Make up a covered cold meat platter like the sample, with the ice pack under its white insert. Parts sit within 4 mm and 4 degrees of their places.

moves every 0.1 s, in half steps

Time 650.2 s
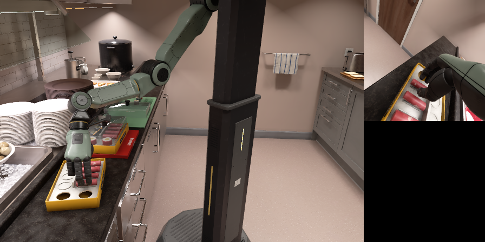C522 R426641460500600499517499401024t519534649i531577650m508578650r487548580e479569546

R501454533501508498500
R500462554501512498500
R499470570498516499500
R499476582499520497500
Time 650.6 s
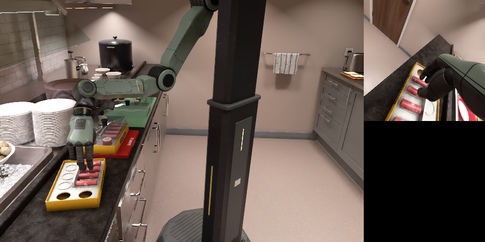C522 R426633471500600499508499400024t519534649i531578650m508578650r487548580e485578555

R498480595499524497500
R498482607499526497500
R499480617499528497500
R498478626501530498500
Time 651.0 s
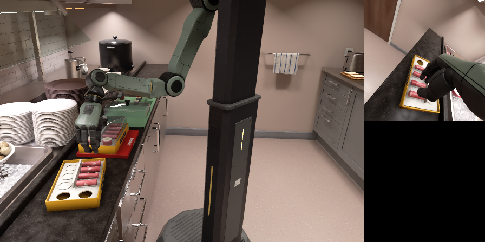C522 R425628493501600497488497401024t519534649i531578650m508578650r487548580e495588570

R500478629501530498500
R501476628500530500500
R501474628500532500500
R501476628501532498500
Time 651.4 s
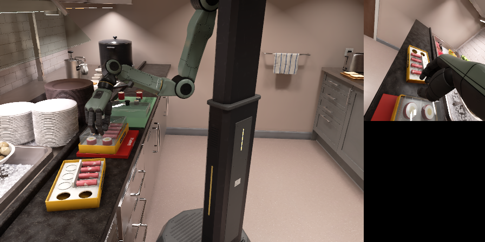C522 R425622522500600495465496406024t519534649i531578650m508578650r487548580e508593583

R501478628501534498500
R500482627503534499500
R500486629503534499500
R502492630503534499500
